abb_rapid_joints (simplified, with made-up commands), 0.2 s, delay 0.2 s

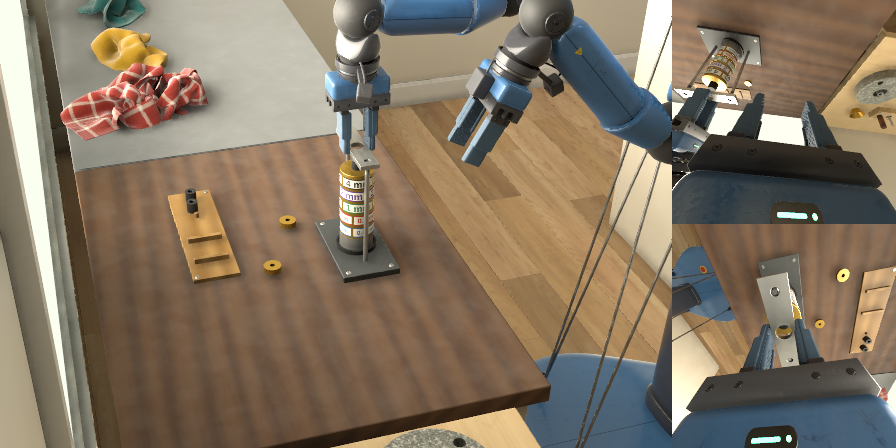R joints -20 51 52 0 -103 110, 661 0 214, -1 0 -100, 100 0 -1, 31. L joints -5 15 123 0 -112 1, 549 180 285, 46 -3 -89, 6 100 0, 54. Torso joints 825. Base. Camera 1121 1404 1028, -24 -80 -55, -96 29 0
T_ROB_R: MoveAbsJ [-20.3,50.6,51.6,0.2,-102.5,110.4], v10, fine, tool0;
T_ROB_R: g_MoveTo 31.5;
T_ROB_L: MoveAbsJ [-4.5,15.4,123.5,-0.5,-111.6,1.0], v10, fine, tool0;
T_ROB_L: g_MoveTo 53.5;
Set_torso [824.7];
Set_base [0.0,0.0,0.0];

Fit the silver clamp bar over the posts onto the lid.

T_ROB_R: MoveAbsJ [-20.3,50.4,51.4,0.2,-102.0,110.2], v10, fine, tool0;
T_ROB_R: g_MoveTo 0.0;
T_ROB_L: MoveAbsJ [-4.5,15.4,123.3,-0.5,-111.5,1.0], v10, fine, tool0;
Set_base [-0.1,0.0,0.0];
